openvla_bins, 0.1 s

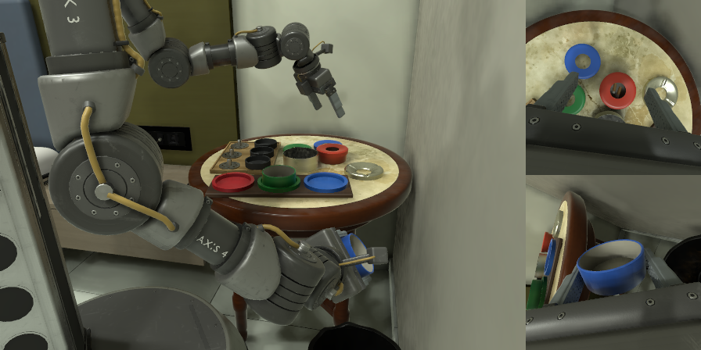R 166 154 727, 50 7 86, 42 85 -31, 79. L 178 -181 1066, 48 70 53, 44 33 -83, 96. Base. Camera 532, -4 -92 -38

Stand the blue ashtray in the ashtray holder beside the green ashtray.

127 110 127 116 127 93 161 125 130 111 129 135 131 222 128 128 128
